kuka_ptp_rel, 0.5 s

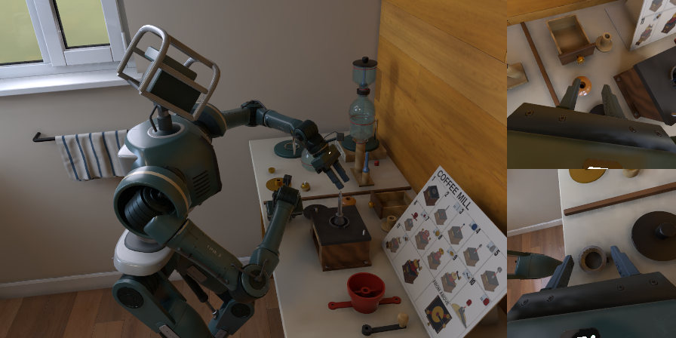R joints 47 6 -70 100 -114 72 -28, 314 165 26, -18 61 -77, 96 28 0, 69. L joints 53 67 -56 118 -120 60 29, 511 255 113, 59 -24 -77, -37 -93 1, 40. Torso joints 344. Base. Camera 485 -1078 933, -17 85 -50, 98 17 -6

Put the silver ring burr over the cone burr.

R: GRIP(40.4)
